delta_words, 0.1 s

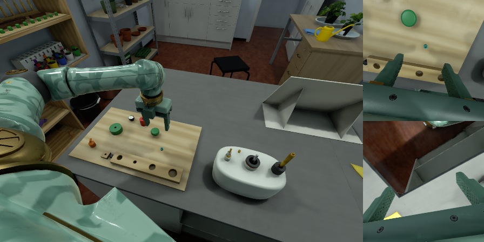R 369 410 -57, 0 100 0, -82 0 57, 110. L -92 439 385, 0 100 0, 95 0 -30, 69. Base. Head 35 47. Camera 598, 0 74 68, 100 0 0

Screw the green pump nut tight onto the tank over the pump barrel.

R right 0 tipaway 0 L left 48 down 15 away 20 ccw 7
